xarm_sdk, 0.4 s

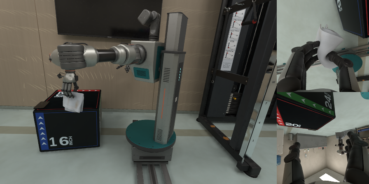R 504 -248 714, 19 80 -57, -97 23 0, 126, tips 0 -76 145, 23 74 147, 0 74 147, -23 74 147. L 393 457 623, -2 3 -100, 19 -98 -3, 17, tips 0 15 145, 23 -15 146, 0 -19 147, -23 -15 146. Base. Camera -419 1026 944, 46 -84 -29, -87 -50 6
right.set_servo_cartesian([504.0, -248.4, 713.6, -179.6, 55.2, -102.7])
right.set_gripper_position(850)
right.move_thumb(0.0, -75.5, 145.0)
right.move_index(23.0, 73.8, 146.7)
right.move_middle(0.0, 73.8, 146.7)
right.move_ring(-23.0, 73.8, 146.7)
left.set_servo_cartesian([392.5, 457.4, 623.1, -178.4, 0.7, 11.0])
left.set_gripper_position(113)
left.move_thumb(0.0, 15.4, 144.8)
left.move_index(23.0, -15.0, 146.3)
left.move_middle(0.0, -19.0, 147.1)
left.move_ring(-23.0, -14.8, 146.1)
base.move(0.0, 0.0, 0.0)

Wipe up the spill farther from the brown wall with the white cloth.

right.set_servo_cartesian([503.9, -248.4, 713.6, -179.6, 55.2, -102.7])
right.move_thumb(0.0, -75.3, 145.1)
right.move_index(23.0, 73.6, 146.8)
right.move_middle(0.0, 73.6, 146.8)
right.move_ring(-23.0, 73.6, 146.8)
left.set_servo_cartesian([338.4, 533.8, 642.0, -180.0, 0.1, 1.0])
left.set_gripper_position(12)
left.move_thumb(0.0, 10.4, 142.8)
left.move_index(23.0, -13.0, 145.3)
left.move_middle(0.0, -13.3, 145.1)
left.move_ring(-23.0, -13.7, 145.1)
base.move(0.1, -0.1, 0.0)
